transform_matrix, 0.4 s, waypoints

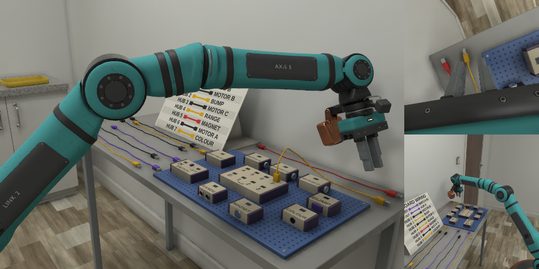R 607 -844 864, -20 -35 -92, -77 64 -8, 22. Camera -285 -760 1199, 88 35 -31, 37 -93 0
matrix: -0.609 -0.768 -0.198 0.607 -0.688 0.636 -0.351 -0.844 0.395 -0.078 -0.915 0.864; gripper: 0.022

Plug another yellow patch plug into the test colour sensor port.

matrix: -0.545 -0.793 -0.274 0.622 -0.707 0.610 -0.357 -0.867 0.450 0.000 -0.893 0.777
